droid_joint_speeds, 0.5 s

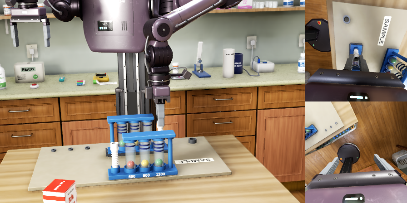R joints -22 140 43 123 -69 42 159, 393 -207 335, 0 0 -100, 0 -100 0, 110. L joints 106 51 -123 103 -68 5 -106, 466 267 105, 1 0 -100, 92 40 1, 18. Torso joints 791. Base. Camera 1679 588 498, -93 -26 -25, -27 96 -2

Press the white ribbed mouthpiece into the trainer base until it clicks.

[0.02, -0.02, 0.00, 0.03, 0.00, 0.00, 0.01, 0.00, 0.03, 0.02, 0.01, 0.04, -0.02, 0.00, 0.01, 0.68, 0.002, 0.000, 0.000, 0.000]
